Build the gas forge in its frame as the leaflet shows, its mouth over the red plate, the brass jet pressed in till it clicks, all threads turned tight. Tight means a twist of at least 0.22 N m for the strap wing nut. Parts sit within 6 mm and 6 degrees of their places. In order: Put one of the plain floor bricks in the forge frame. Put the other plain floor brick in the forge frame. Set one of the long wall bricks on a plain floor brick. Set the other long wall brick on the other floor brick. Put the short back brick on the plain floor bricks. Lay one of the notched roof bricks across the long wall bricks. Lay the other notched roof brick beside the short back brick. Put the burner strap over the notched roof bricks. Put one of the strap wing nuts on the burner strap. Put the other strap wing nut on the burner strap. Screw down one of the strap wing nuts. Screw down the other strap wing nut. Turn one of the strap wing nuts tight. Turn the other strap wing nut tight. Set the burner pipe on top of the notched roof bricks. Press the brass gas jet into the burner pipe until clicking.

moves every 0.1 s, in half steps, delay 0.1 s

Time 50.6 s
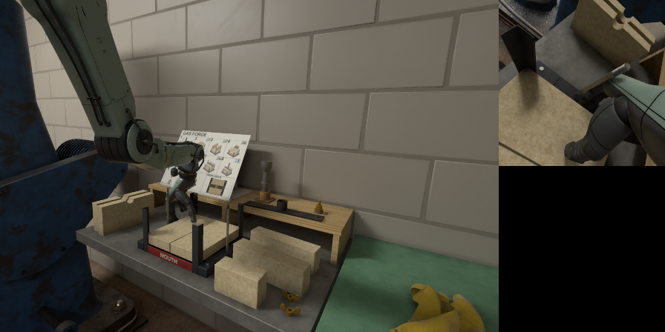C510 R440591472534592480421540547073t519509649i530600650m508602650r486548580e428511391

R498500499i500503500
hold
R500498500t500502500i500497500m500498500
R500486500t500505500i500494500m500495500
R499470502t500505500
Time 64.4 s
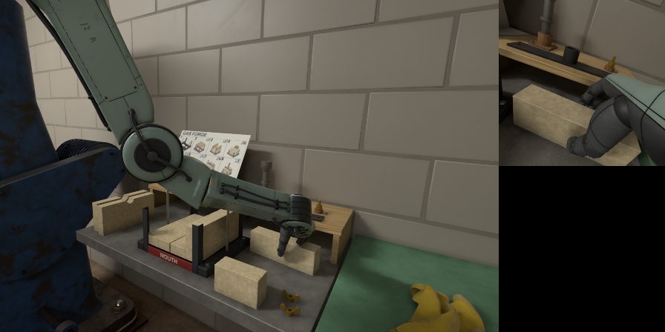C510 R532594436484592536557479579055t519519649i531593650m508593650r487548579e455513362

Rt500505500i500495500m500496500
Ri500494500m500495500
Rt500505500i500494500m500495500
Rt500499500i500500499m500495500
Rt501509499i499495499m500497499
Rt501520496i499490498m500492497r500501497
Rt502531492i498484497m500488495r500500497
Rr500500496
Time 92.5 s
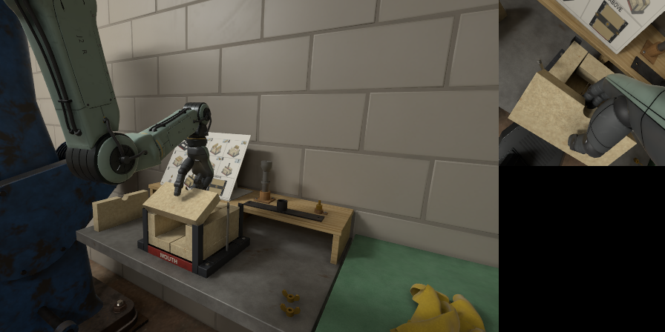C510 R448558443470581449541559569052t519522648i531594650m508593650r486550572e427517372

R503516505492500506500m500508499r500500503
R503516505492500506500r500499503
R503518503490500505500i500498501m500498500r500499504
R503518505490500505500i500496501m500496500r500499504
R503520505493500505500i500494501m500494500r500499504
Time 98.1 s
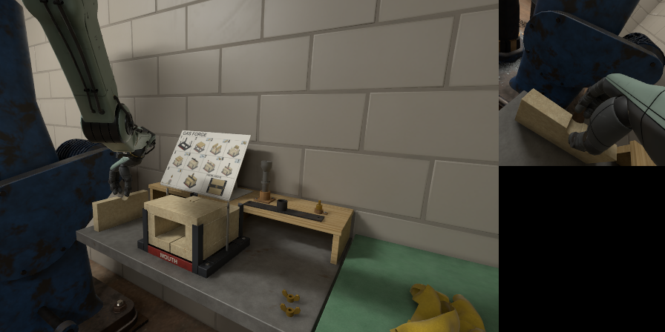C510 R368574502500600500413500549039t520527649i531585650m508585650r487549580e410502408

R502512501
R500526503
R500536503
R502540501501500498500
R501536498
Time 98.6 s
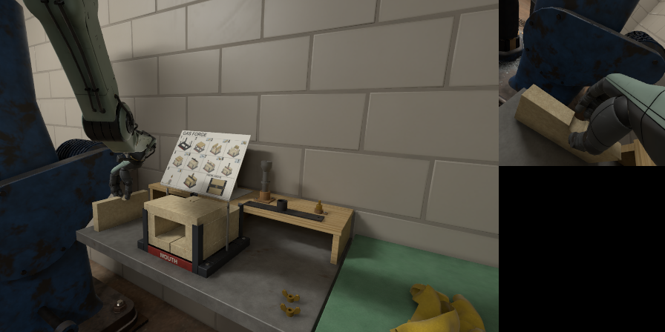C510 R368580502500600500413500550039t520527649i531585650m508585650r487549580e409500410

R500528500
R500516500
hold
hold
hold
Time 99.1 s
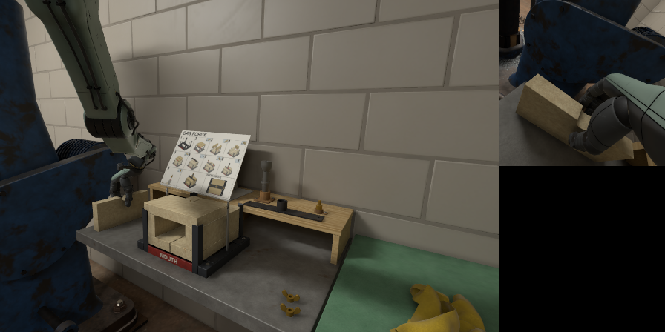C510 R368585502500600500413500550039t520527649i531585650m508585650r487549580e409499411

Rt500505500i500495500m500496500
Rt500506500i500493500m500495500
Rt500506500i500493500m500495500
Rt500505500i500498499m500495500
Rt500501500i499496499m500499500
Rt501511497i499492498m500495498r500500498
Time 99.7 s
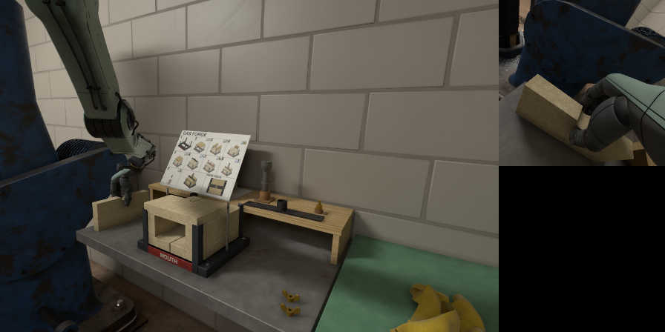C510 R368585502500600500413500550029t520532649i531580650m508580650r487549580e409499411

Rt502522493i498486497m500490496r500500496
Rt503530490i498483495m499487495
R501492498t502528491m499487495r500500496
R501482498t502529491i498482495m499486495r500500497
R510466498501504498500t503529490r500500497
R521454494504512498500m500487495r500500497
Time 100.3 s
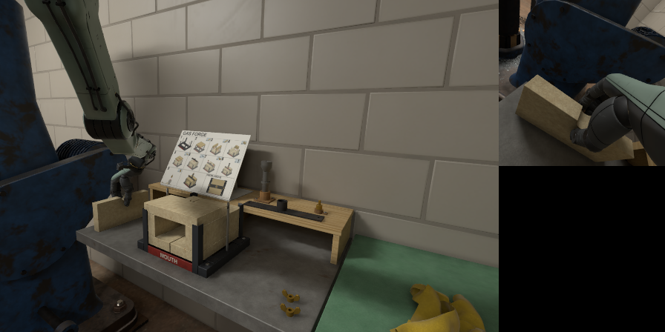C510 R368584502500600500413500550026t519533649i531578651m508579650r487549574e410501409

R532448488504516498500
R540444482507518498500r500501497
R546442481508522497500
R551444481508524494500r500501497
R561440479510528495500
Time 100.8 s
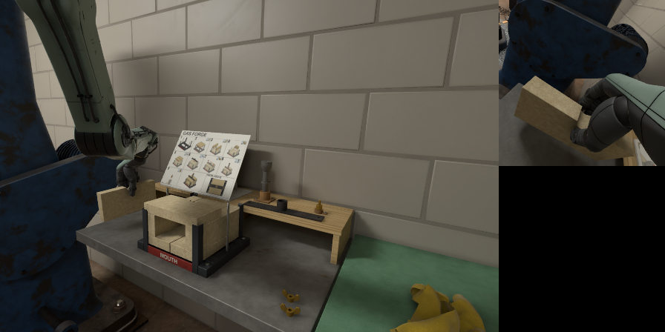C510 R377572499503600505422499563026t519533649i532578651m509579650r487549570e413509395

R571438474512532495500r500501498
R580440469514536493500
R586444469515540495500
R587450467515542498500
R590454467517542499500
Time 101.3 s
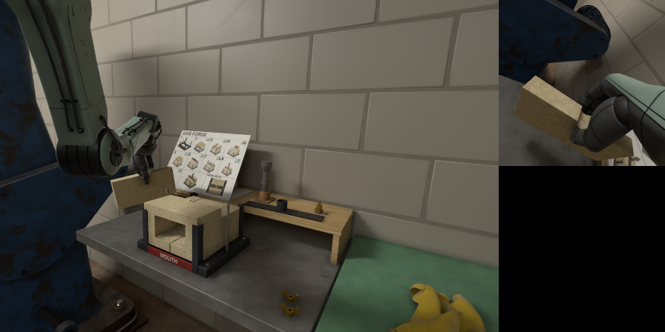C510 R400555491511598516449491585026t519533649i532578651m509579650r487551568e418518372

R591456466518544500500
R593460467521544503500
R594462465522546506500
R594464465520546507500t505529490r499501500
R595468464519546509500
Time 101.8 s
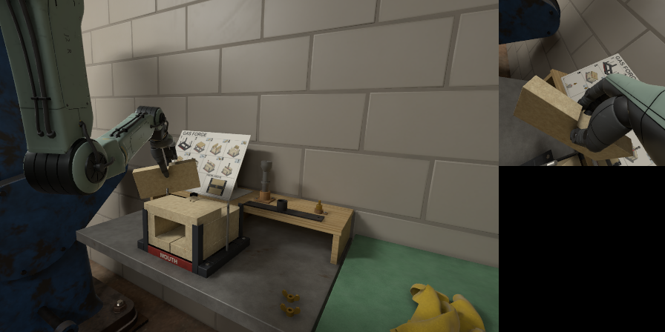C510 R426545482515595528489473596026t519533649i532578651m509579650r487551568e419520353

R597476465519544509500
R598488467519544509500
R598500467520544507500
R591512468519540506500
R579520473516534506500
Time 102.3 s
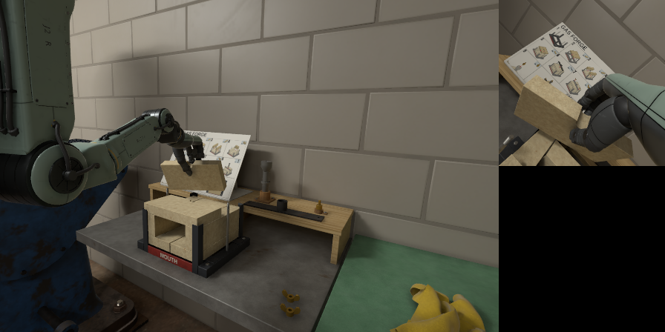C510 R452542473520591537530458586026t520533649i532578651m509579650r486552568e416520341

R558520482511526502500
R536514489508516499500
R515506495504508498500
R504498498
hold
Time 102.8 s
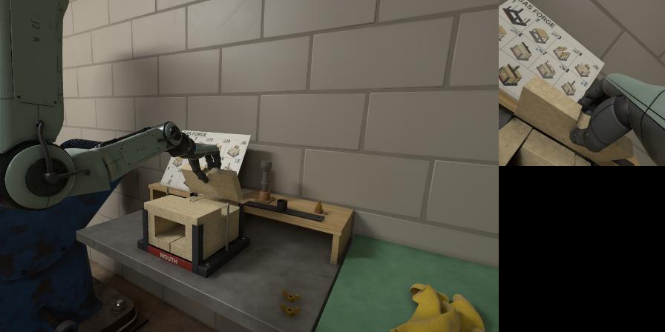C510 R464546469523588541545453576026t520533649i532578651m509579650r486552568e415520339

hold
R500504497505502497500
R500510494510502495500
R498514493511502494500
R498512496510502495500
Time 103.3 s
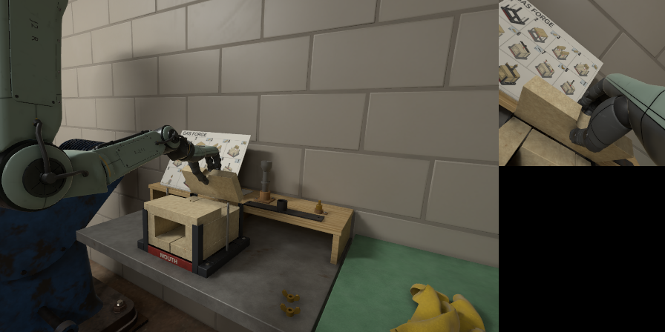C510 R464548469526586544545449573026t520533649i532578651m509579650r486552568e415519337

R498514496507500498500
R498510499
hold
hold
hold
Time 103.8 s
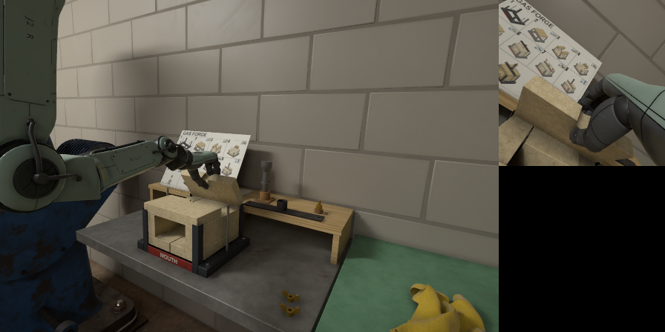C510 R464551469528584547544445571026t520533649i532578651m509578650r486552568e414519335

R500500503497500500500t502515496i498492498m499494498
R500502503496498499500t499500500i500499500m500499500
R499504502496498502500t500499500i500501500m500501500
R500508500496498502500
R502510501496500502500t501501500i500502500m500502500
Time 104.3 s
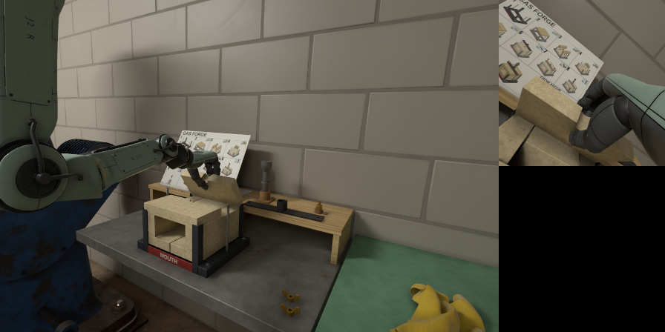C510 R463551469527585545544448573030t519529649i532578651m508579650r486552568e415519337

R502510501495500503500i500502500m500502500
R500510500t501499499i500505500m500505500r500500501
R500512500496500502500t500496499i500509499m500508500r500498505
R500514500495500503500t500493499i499510499m500510500r501497508
R500514500495500503500t500492499i499511500m500511500r501497508
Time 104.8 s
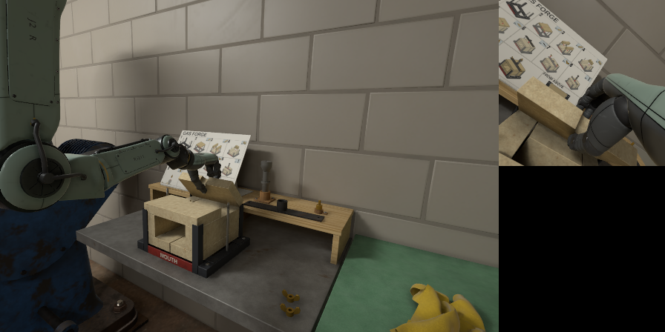C510 R463554469525587542544451575045t520522649i532586650m508586650r486550571e415520338

R501514498496500502500t500491499i499510500m500511500r501499506
R501514498496500502500t500489499i500510500m500511500r500500504
R500512500496500502500t500488499i500510500m500511500
R498512499495500503500t500487499i500511500m500511500
R498514499t500487499i500511500m500511500r500500501
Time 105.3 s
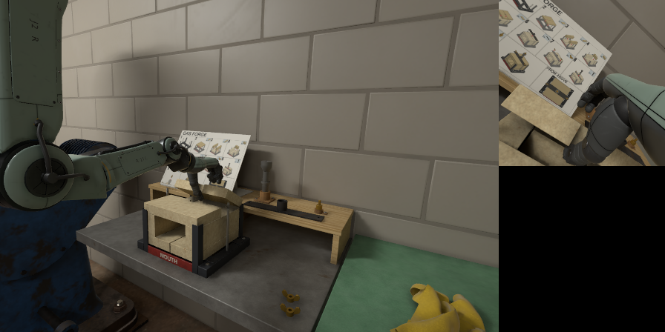C510 R463558469523589539545455577081t520503648i531602650m509603650r487548579e415520339

R500514500497500503500t500488499i500511500m500511500
R500512500495500503500t500490500i500511500m500511500
R500512500495500503500t501491499m500511500
R498516499495500503500t500496500i500507500m500506500
R498516499t500503501
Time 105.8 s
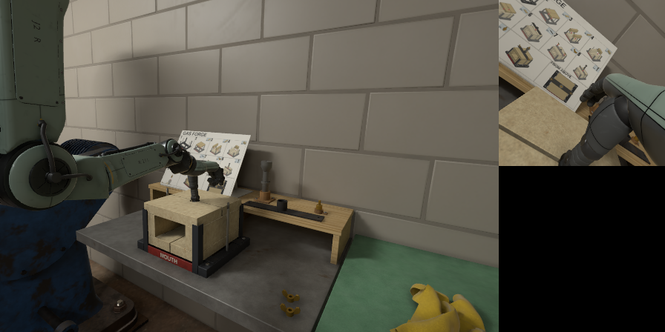C510 R463562469521592535547460579115t520483646i531620650m509622650r487548580e416520341

R500514500t499507503
R500514500499500502500
R502512501
R503510503t500502501
R502510504t500503501
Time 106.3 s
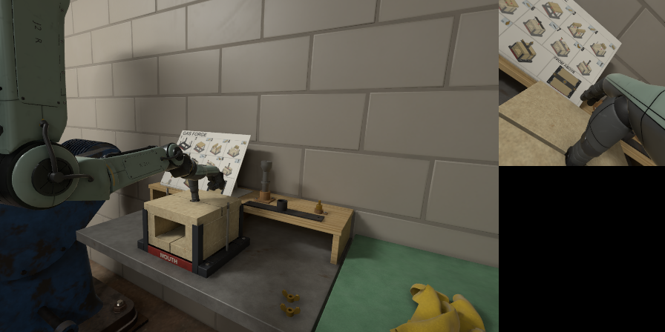C510 R463566469520592534547461579115t519488648i531622650m509622650r487548580e416520342

R503510505
R503508505
R502506504t500505502
R502506504
Rt501506502
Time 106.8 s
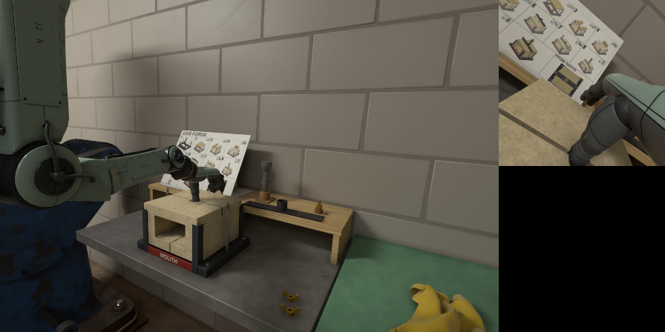C510 R463567469520592533547461579115t519488648i531622650m509622650r487548580e416520342

R500498497500500500500t501506502
R497492492497500500500t501507502
R497480495492500503500t501507502
R497466497488500508500
R500452500485500511500t500502501
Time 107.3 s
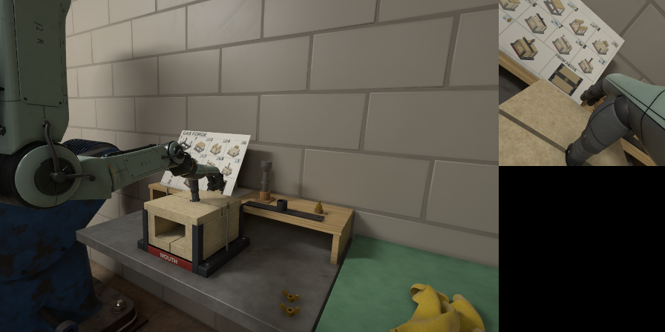C510 R463564468517594528548467581109t520494650i531622650m509622650r487548580e416520343

R502448501484500510500
R502466501t499497499
R500488500496500502500t499496499
hold
hold
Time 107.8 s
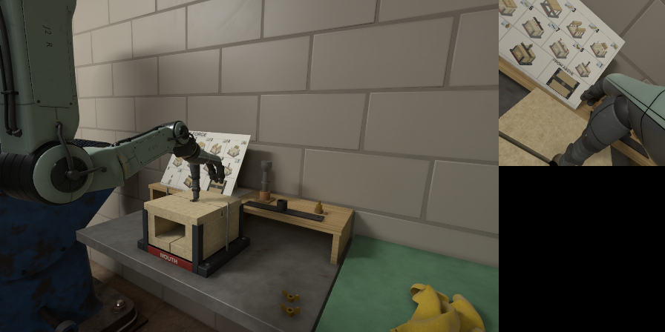C510 R463556468513597521549476583111t519492649i531622650m509622650r487548580e418520347

R514496502499500502500m500499500
R530494502496500502500t500504500i500496500m500496500
R553490504493500505500t500507500i500493500m500492500
R574490504492500506500t500510500i500491500m500490500
R591494505490498505500t500510500i500491500m500489500
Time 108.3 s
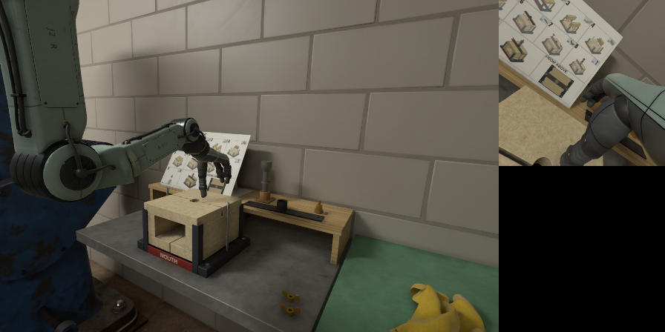C510 R471555468510598517550480584100t519497649i531616651m509616650r487548580e419520352

R600500505490498505500t500510500i500490500m500489500
R602504505490500505500t500510500i500491500m500489500
R601508503492500503500t500510500i500491500m500489500
R601512503492498503500t500509500i500491500m500489500
R601514503492498503500t500509500i500491500m500489500
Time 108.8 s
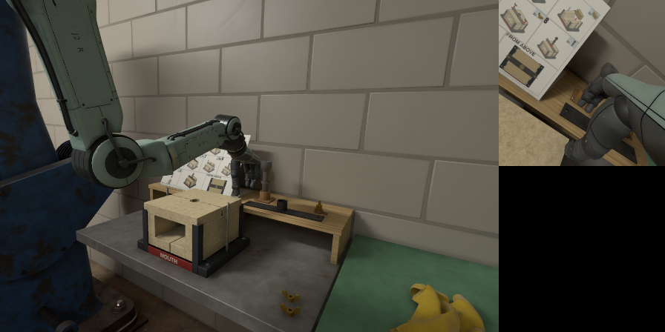C510 R501557469504600508549491587066t519514649i531600651m509597650r487548580e435517370

R601516503492500503500t500509500i500490500m500495500
R600518505493500502500t500502500i500495500m500496500
R592516504493500502500t500502500i500496500
R580516503496500502500i500497499m500498499
R558512500497500500500t500505499i500495499m500497499r500500498
